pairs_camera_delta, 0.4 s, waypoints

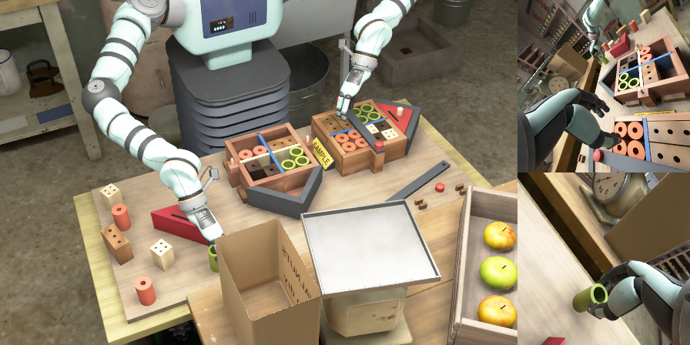R -96 173 1308, 4 72 69, 53 57 -63, 29, tips 12 17 104, 20 60 105, 5 59 105. L 224 -155 1489, 3 72 69, 48 -62 62, 39, tips 13 -13 105, 20 -65 105, 5 -65 105. Base. Camera 1107, -4 -72 -69

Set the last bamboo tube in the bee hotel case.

R: position x=+11 y=-56 z=-21 rotation rx=+0.5 ry=-0.3 rz=+0.4 grip=-15 thumb thumb_x=+1 thumb_y=+12 thumb_z=-3 index index_x=-1 index_y=-6 index_z=-1 middle middle_x=+0 middle_y=-4 middle_z=-1 | L: position x=+0 y=+0 z=+0 grip=-1 thumb thumb_x=+0 thumb_y=+1 thumb_z=+0 index index_x=+0 index_y=+0 index_z=+0 middle middle_x=+0 middle_y=+0 middle_z=+0 | base forward=+0 left=+0 turn_left=+0.0
